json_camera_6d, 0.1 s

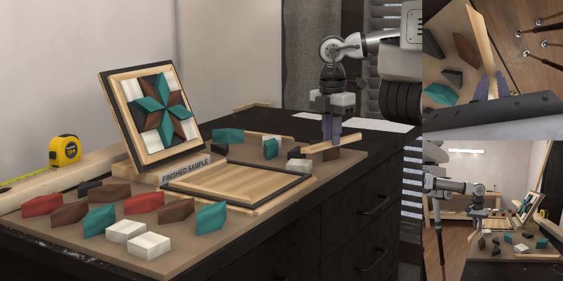R 302 -3 1456, 4 97 25, 60 18 -78, 18. Base. Camera 460, -4 -97 -25
{"arm": {"position": [0.302, -0.003, 1.456], "rotation": [0.801, -0.177, 0.572, 0.597, 0.178, -0.782], "gripper": 0.018}, "base": [0.000, 0.000, 0.000]}

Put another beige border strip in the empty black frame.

{"arm": {"position": [0.278, -0.015, 1.448], "rotation": [0.889, -0.145, 0.435, 0.457, 0.205, -0.865], "gripper": 0.010}, "base": [0.000, 0.000, 0.000]}
